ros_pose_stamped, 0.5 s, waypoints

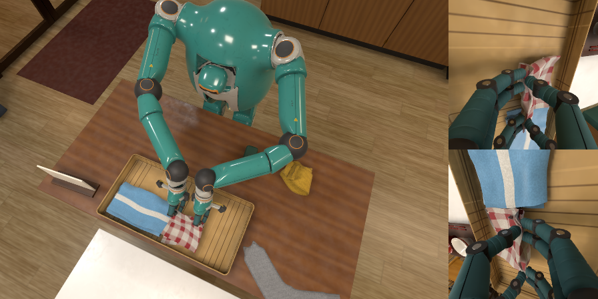R 622 63 870, 34 0 -94, -94 -1 -34, 0, tips 0 -12 144, 12 4 147, -12 3 146. L 616 163 874, 36 2 -93, 93 0 36, 0, tips 0 11 145, 12 -4 147, -12 -4 146. Base. Camera 766 326 1878, -40 -18 -90, -41 91 0
right_pose: {position: {x: 0.6217, y: 0.0631, z: 0.8699}, orientation: {x: -0.700, y: 0.694, z: -0.120, w: 0.120}}
right_gripper: {position: 0.0000}
right_thumb: {thumb_x: 0.0000, thumb_y: -0.0118, thumb_z: 0.1439}
right_index: {index_x: 0.0115, index_y: 0.0037, index_z: 0.1467}
right_middle: {middle_x: -0.0115, middle_y: 0.0032, middle_z: 0.1463}
left_pose: {position: {x: 0.6164, y: 0.1634, z: 0.8736}, orientation: {x: 0.694, y: 0.696, z: 0.136, w: 0.120}}
left_gripper: {position: 0.0000}
left_thumb: {thumb_x: 0.0000, thumb_y: 0.0110, thumb_z: 0.1448}
left_index: {index_x: 0.0115, index_y: -0.0040, index_z: 0.1473}
left_middle: {middle_x: -0.0115, middle_y: -0.0036, middle_z: 0.1464}
base: {forward: 0.0000, left: 0.0000, turn_left: 0.000}

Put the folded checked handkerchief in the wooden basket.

right_pose: {position: {x: 0.5866, y: 0.0633, z: 0.8298}, orientation: {x: -0.706, y: 0.700, z: -0.074, w: 0.074}}
right_thumb: {thumb_x: 0.0000, thumb_y: 0.0131, thumb_z: 0.1297}
right_index: {index_x: 0.0115, index_y: -0.0180, index_z: 0.1339}
right_middle: {middle_x: -0.0115, middle_y: -0.0181, middle_z: 0.1340}
left_pose: {position: {x: 0.5825, y: 0.1635, z: 0.8323}, orientation: {x: 0.699, y: 0.706, z: 0.090, w: 0.075}}
left_thumb: {thumb_x: 0.0000, thumb_y: -0.0165, thumb_z: 0.1290}
left_index: {index_x: 0.0115, index_y: 0.0195, index_z: 0.1338}
left_middle: {middle_x: -0.0115, middle_y: 0.0167, middle_z: 0.1348}
